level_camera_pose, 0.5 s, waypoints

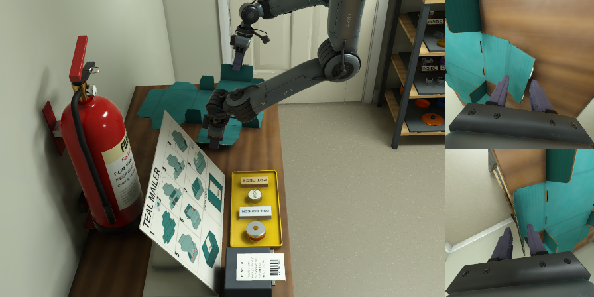R -9 966 1611, -27 93 -25, -18 -31 -93, 32. L -90 980 1188, -14 92 37, -18 34 -92, 44. Base. Camera 1025, -4 65 76, 100 7 0
R498742653473593475482469407032 L477745547486592537482534408044 B500500500

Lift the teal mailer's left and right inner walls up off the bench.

R498742652473593475481469407000 L476749548486592537481534408030
